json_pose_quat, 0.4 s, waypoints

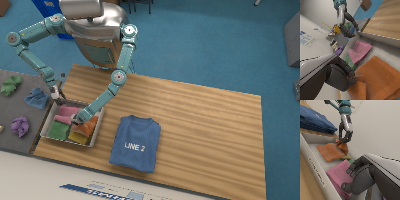R 508 -191 891, 11 15 -98, 93 33 15, 29, tips 15 25 124, 21 69 125, 4 69 125. L 647 -6 898, 24 -2 -97, 1 100 -1, 3, tips 16 -39 122, 22 -57 124, 4 -59 125. Base. Camera 803 521 1982, -36 -8 -93, -20 98 -1
{"right": {"position": [0.508, -0.191, 0.891], "rotation": [0.002, 0.572, 0.815, 0.091], "gripper": 0.029, "thumb": [0.015, 0.025, 0.124], "index": [0.021, 0.069, 0.125], "middle": [0.004, 0.069, 0.125]}, "left": {"position": [0.647, -0.006, 0.898], "rotation": [0.119, 0.006, 0.993, -0.008], "gripper": 0.003, "thumb": [0.016, -0.039, 0.122], "index": [0.022, -0.057, 0.124], "middle": [0.004, -0.059, 0.125]}, "base": [0.000, 0.000, 0.000]}

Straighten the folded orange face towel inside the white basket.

{"left": {"position": [0.604, -0.002, 0.857], "rotation": [0.046, 0.047, 0.998, -0.010], "gripper": 0.000, "thumb": [0.017, -0.052, 0.117], "index": [0.021, -0.047, 0.120], "middle": [0.004, -0.054, 0.123]}}
